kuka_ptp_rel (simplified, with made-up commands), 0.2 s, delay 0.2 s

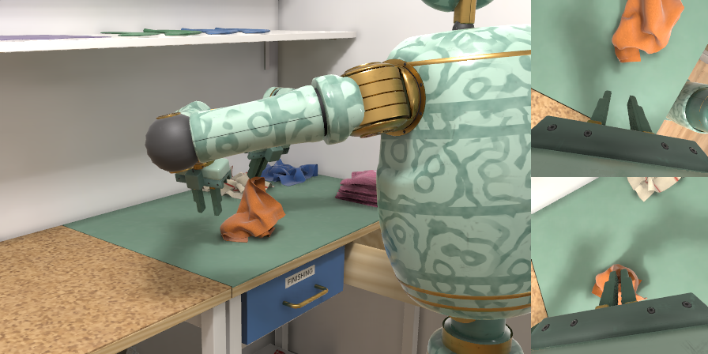R joints 77 -5 -72 72 69 -112 108, 587 68 946, 52 -4 -85, -7 -100 0, 7. L joints 77 57 -77 103 106 -81 3, 519 249 909, 18 -28 -94, -89 -45 -4, 30. Torso joints 307. Base. Camera -598 1001 1312, 75 -61 -24, -63 -78 0

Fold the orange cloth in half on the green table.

R: PTP_REL {A1 0.08, A2 -0.45, A3 -0.32, A4 -2.19, A5 -1.70, A6 2.68, A7 -1.74}
R: GRIP(5.5)
L: PTP_REL {A1 -1.19, A2 0.96, A3 0.22, A4 1.12, A5 -2.11, A6 2.79, A7 3.17}
